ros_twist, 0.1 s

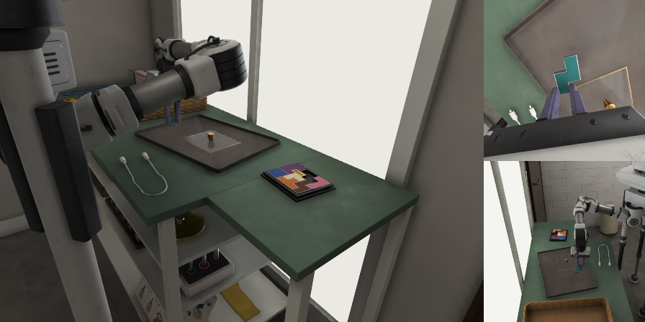R 740 17 78, 0 0 -100, 73 -68 0, 20. Base. Camera -143 -457 403, 87 23 -43, 27 -96 3

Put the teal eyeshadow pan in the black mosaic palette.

twist: {linear: {x: -0.037, y: -0.167, z: 0.016}, angular: {x: 0.01, y: -0.01, z: -1.22}}
gripper: {position: 0.014}
cmd_vel: {linear: {x: 0.000, y: 0.000}, angular: {z: 0.00}}
